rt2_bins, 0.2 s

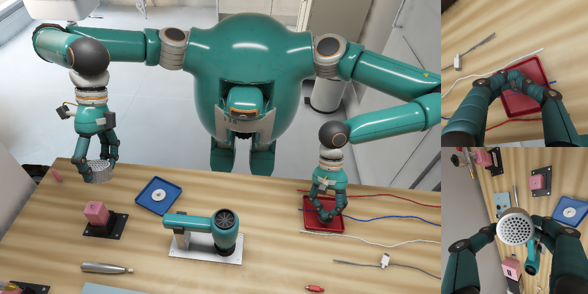R 489 -311 283, 44 -6 -90, -89 11 -44, 49, tips 0 -33 145, 12 33 146, -12 33 146. L 416 245 52, 41 9 -91, -42 -87 -27, 0, tips 0 9 145, 12 0 143, -12 -12 147. Base. Camera 844 4 770, -67 -8 -74, -10 99 -2

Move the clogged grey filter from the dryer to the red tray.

0 128 128 128 128 128 128 185 128 128 128 128 128 128 128 128 128 126 129 124 128 128 128 255 128 128 128 128 128 128 128 128 128 128 128 128
